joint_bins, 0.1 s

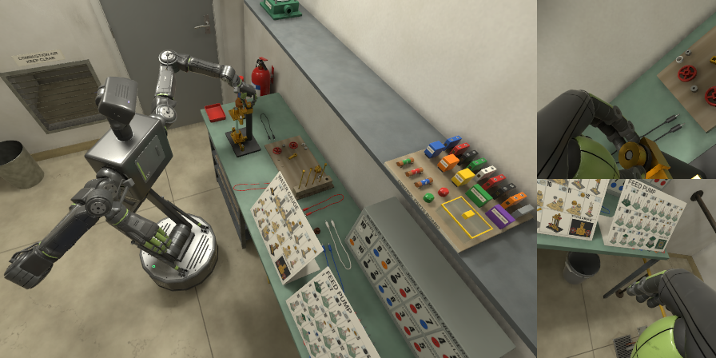R joints 28 94 18 137 -81 93 -132, 304 -315 1205, -1 0 -100, 100 1 -1, 96, tips 15 -12 123, 21 106 124, 4 106 125, -13 107 122, -28 104 102. L joints 51 119 -54 111 83 -55 41, 321 592 1107, -1 1 -100, -81 -59 0, 20, tips 15 -28 124, 24 -62 125, 6 -62 125, -10 -43 56, -22 -42 51. Torso joints 471. Base. Camera 771 -606 2114, -15 58 -80, 95 30 4

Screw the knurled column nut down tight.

128 128 128 128 128 128 128 255 128 128 128 128 128 128 128 128 128 128 128 128 128 128 128 130 128 126 126 133 131 117 12 128 128 128 128 128 128 128 128 128 128 128 128 128 128 128 128 128 128 128
